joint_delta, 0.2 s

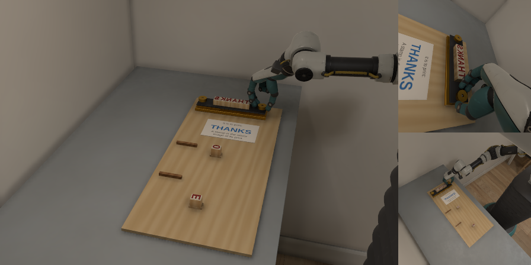R joints -5 51 92 30 -55 36, 429 -546 45, 0 1 -100, 89 -46 0, 28, tips 15 26 124, 23 68 125, 6 69 125, -10 40 66, -22 39 59. Torso joints 398. Base. Camera 335 596 654, 20 -82 -53, -97 -25 1

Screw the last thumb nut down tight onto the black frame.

R504496499489492514492t500504500i500495500m500496500r500500500l500500500 B500500500
